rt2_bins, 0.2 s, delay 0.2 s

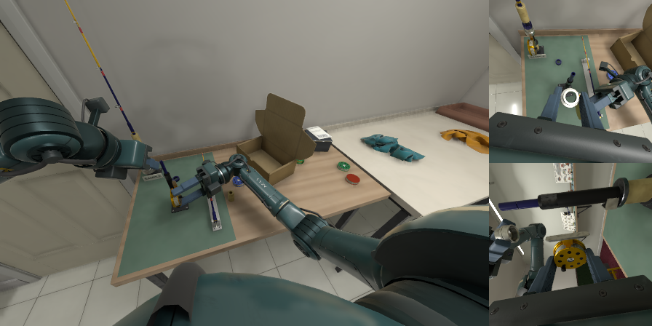R 438 67 136, -35 93 -4, 13 1 -99, 51. L 468 117 249, 56 -20 -80, -33 -94 0, 31. Base. Head -17 41. Camera 110 -25 518, 72 -22 -66, -30 -95 0

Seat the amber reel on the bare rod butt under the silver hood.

0 131 130 127 128 128 128 159 128 128 128 128 128 128 196 128 128 128 128 128
